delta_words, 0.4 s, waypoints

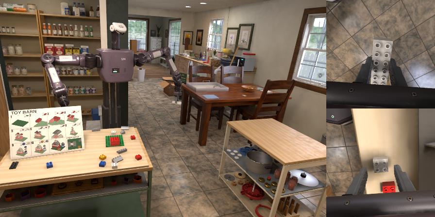R -696 724 1502, 0 100 0, 30 0 -95, 50. L 186 707 2250, 0 100 0, 39 0 92, 30. Base. Camera 789, 2 33 94, 100 -5 0

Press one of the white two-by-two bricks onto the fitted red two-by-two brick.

R left 3 down 9 near 2 ccw 1 L right 0 tipaway 0 close 30 B500500500
